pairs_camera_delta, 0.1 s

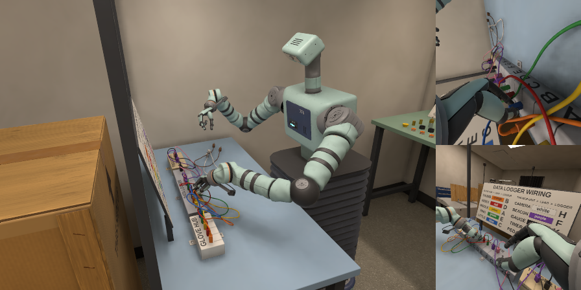R -48 -83 1384, 23 94 -25, -83 6 -55, 14, tips 12 21 105, 13 58 106, 5 37 62. L -99 198 1177, -70 71 11, 24 38 -89, 0, tips 14 -30 104, 14 -48 106, 6 -38 53. Base. Camera 1535, -5 -91 -40

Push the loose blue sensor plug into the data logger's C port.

R: position x=+0 y=+0 z=+0 grip=-1 thumb thumb_x=+0 thumb_y=+0 thumb_z=+0 index index_x=+0 index_y=+0 index_z=+0 middle middle_x=+0 middle_y=+0 middle_z=+0 | L: position x=+1 y=-2 z=-1 grip=+8 thumb thumb_x=-2 thumb_y=+9 thumb_z=+0 index index_x=-1 index_y=-9 index_z=+0 middle middle_x=+0 middle_y=+1 middle_z=+5 | base forward=+0 left=+0 turn_left=+0.0
